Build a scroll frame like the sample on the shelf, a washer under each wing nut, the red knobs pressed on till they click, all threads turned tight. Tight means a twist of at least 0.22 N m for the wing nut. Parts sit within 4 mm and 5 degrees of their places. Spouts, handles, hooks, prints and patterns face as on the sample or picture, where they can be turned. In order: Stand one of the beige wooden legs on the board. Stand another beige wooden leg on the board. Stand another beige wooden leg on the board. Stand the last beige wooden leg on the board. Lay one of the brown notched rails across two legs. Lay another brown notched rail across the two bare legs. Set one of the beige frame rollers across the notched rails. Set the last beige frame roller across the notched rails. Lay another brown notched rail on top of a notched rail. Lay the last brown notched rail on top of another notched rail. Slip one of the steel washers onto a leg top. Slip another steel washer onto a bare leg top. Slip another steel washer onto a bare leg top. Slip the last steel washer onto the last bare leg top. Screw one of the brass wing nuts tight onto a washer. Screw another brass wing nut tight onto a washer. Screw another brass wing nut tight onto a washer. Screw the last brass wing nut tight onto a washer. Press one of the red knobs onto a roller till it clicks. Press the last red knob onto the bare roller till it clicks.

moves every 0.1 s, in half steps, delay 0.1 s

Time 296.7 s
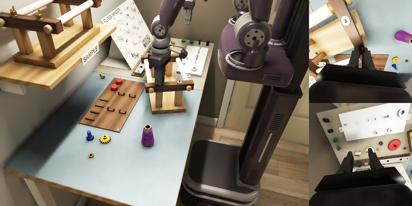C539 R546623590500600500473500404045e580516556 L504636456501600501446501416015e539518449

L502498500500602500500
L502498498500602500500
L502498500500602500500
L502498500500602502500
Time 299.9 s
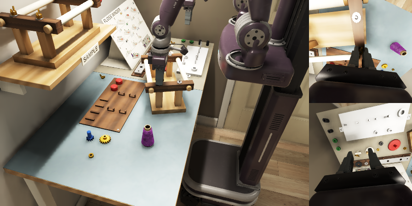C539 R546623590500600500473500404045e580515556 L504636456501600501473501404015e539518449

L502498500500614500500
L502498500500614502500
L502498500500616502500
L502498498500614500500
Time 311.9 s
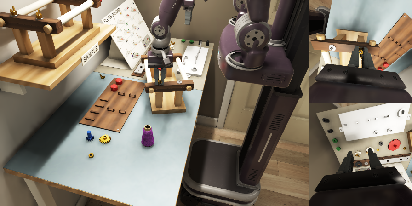C539 R546623590500600500473500404045e580515556 L504636456501600501400501507014e537518449

L502500500500614500500
L502500498500616500500
L502500498500614500500
L502500498500612500500
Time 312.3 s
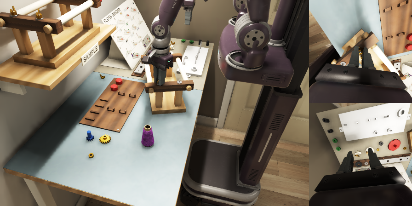C539 R546623590500600500473500404045e580515556 L504636456501600501438500579014e538518449

L502500500500550500500
L504500499500460500531
L504500497500402500500
L502498498500386500500
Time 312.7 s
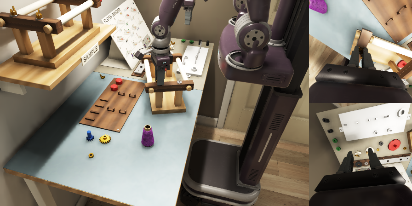C539 R546623590500600500473500404045e580515556 L504636456501600501465500594022e538518449

L500498500500384500500
L502498500502384498500
L502498500502386498500
L502498498500384500500
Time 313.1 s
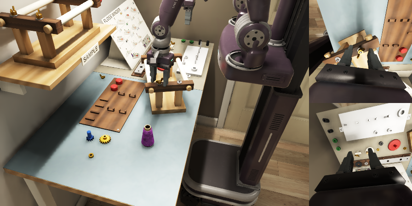C539 R546623590500600500473500404045e580515556 L504636456501600501407500538045e537518449

L502500500498386500500
L502500500500384500500
L502498500500386500500
L502498498500386498500
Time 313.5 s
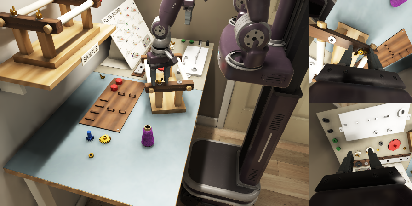C539 R546623590500600500473500404045e580515556 L504636456500600501410501457045e537518449

L502498498500386498500
L502498498500384500500
L502498500500384500500
L502500500502388500463
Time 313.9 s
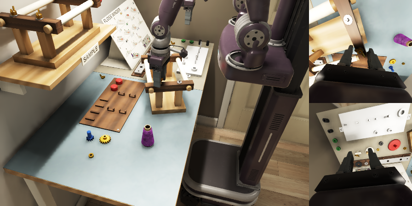C539 R546623590500600500473500404045e580515556 L504636456501600500471501404045e537517449

L502500500500452500500
L502498498500542500500
L502498500500598502500
L502498500500612502500
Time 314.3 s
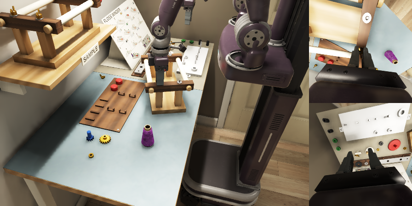C539 R546623590500600500473500404045e580515556 L504636456501600501502501400014e537518449

L502498500500614500500
L502498498500616500500
L502498498500616500500
L502498500500614500500
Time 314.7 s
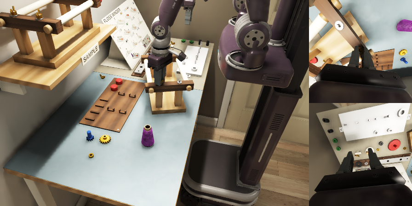C539 R546623590500600500473500404045e580515556 L504636456501600501428501431014e537518449

L502498500500614500500
L502498500500616500500
L504498499502614500500
L504498499502614500500
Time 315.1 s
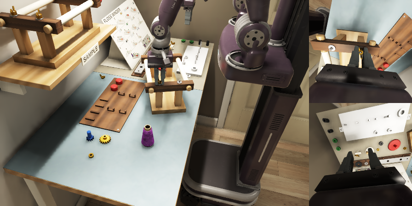C539 R546623590500600500473500404045e580515556 L504636456501600500400501507014e537518449

L504498497500614502500
L504498497500616502500
L502498500500616500500
L502498500500612500500
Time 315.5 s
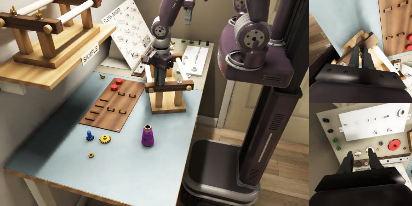C539 R546623590500600500473500404045e580515556 L504636456500600501438499578014e537518449

L502498500500548500500
L502498498500460500531
L502498498500402500500
L502498500500386500500
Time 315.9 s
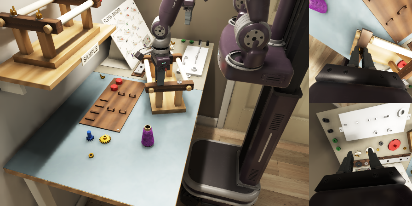C539 R546623590500600500473500404045e580515556 L504636456500600501465500594028e537518449

L502498500500384500500
L502498500502386498500
L502498498502386500500
L502498498500386500500
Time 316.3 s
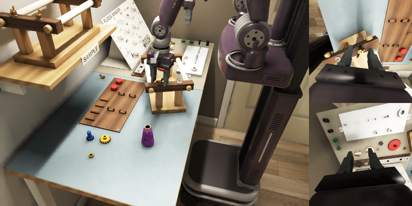C539 R546623590500600500473500404045e580515556 L504636456501600501407500537045e537517449

L502498500500386498500
Re500498500 L502498500500386498500e504504499
L502500500500386500500
L502498500500386500500
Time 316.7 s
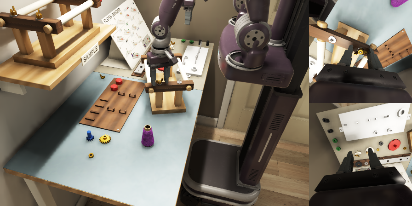C539 R546623590500600500473500404045e580515556 L504636456501600501410501456045e537518449

L502498500500384500500
L502498498500384498500
L502500498500386498500
L500498500500388500500
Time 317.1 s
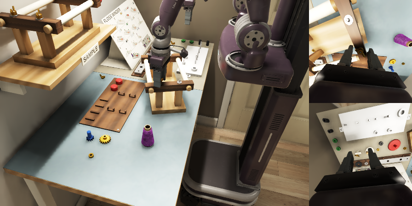C539 R546623590500600500473500404045e580515556 L504636456501600501472501404045e538518449

L502498500500420500500
L502498500500462500500
hold
hold
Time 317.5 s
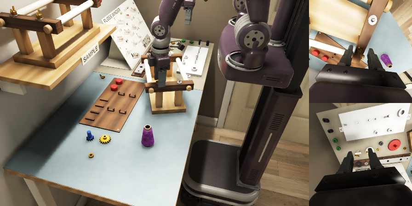C539 R546623590500600500473500404045e580515556 L504636456501600501528500404045e537518449

L502498498500502500463
hold
hold
hold
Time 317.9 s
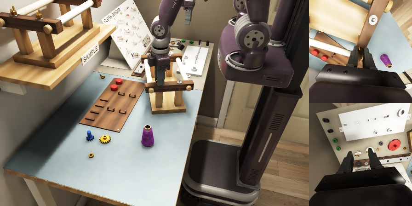C539 R546623590500600500473500404045e580515556 L504636456501600500528500404014e537518449

hold
L502500500500532502500
L502500500502578502500
L502500500500606500500
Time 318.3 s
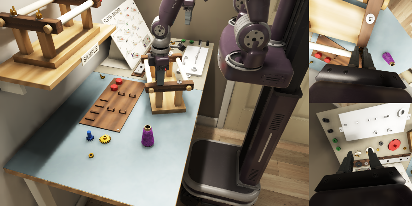C539 R546623590500600500473500404045e580515556 L504636456500600501512500401014e538518449

L502500498500614500500
L502500498500614500500
L502500498500616500500
L504500499500616502500
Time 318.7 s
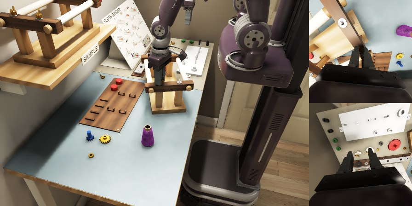C539 R546623590500600500473500404045e580515556 L504636456501600501436501423014e537518449

L504500499500614502500
L504500497500614500500
L504500497500614500500
L504500497500594500500
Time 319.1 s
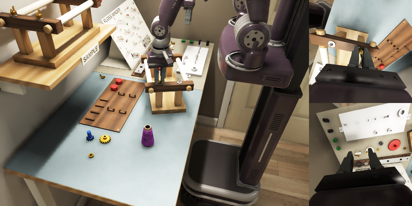C539 R546623590500600500473500404045e580515556 L504636456501600501400501495014e538518449

L504500497500566500500
L502498498500480500500
hold
hold
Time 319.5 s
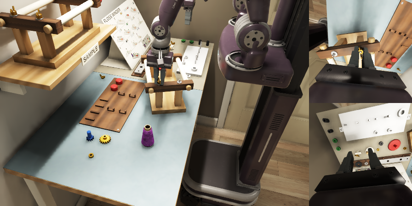C539 R546623590500600500473500404045e580515556 L504636456501600501401501513015e538518449

hold
hold
L502498500500498500522
hold
hold
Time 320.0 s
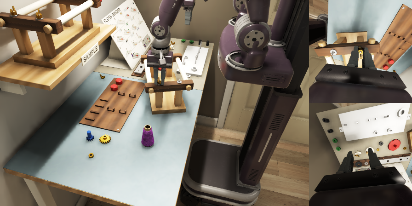C539 R546623590500600500473500404045e580515556 L504636456501600501401501511031e538518449

hold
L502492500
L502478500
L502464498
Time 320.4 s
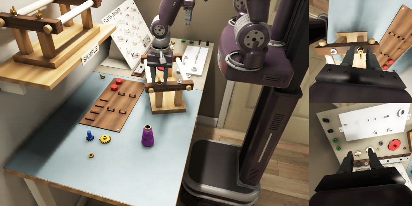C539 R546623590500600500473500404045e580515556 L504635456501600501401501511036e538517449

L502458498
L502462500
L502480500
hold
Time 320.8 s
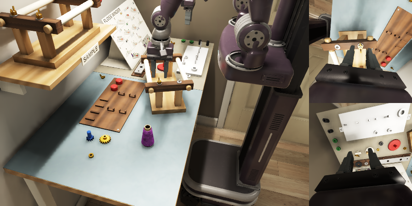C539 R546623590500600500473500404045e580515556 L504627456501600501401500511036e543513448

hold
hold
L480496513501506506500
L453496527502516512503
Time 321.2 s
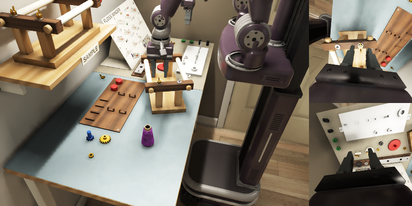C539 R546623590500600500473500404045e580515556 L504627456501600501401501511036e543513448

L429500538501532522500
L418510546500548528500
L419522554500558528500
L424534561498564527500
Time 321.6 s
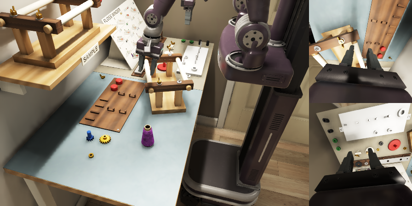C539 R546623590500600500473500404045e580515556 L489629465486599503408486537039e539516451

L429542567496564527500
L431546568494562529500
L433544568494562531500
L435542568492562531500
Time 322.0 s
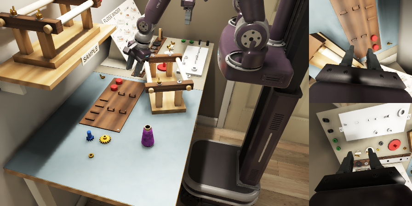C539 R546623590500600500473500404045e580515556 L473638479471595510438473574039e530525458

L433542568491560534500
L433542572489560538500
L433544572486562540500
L435540570484562541500
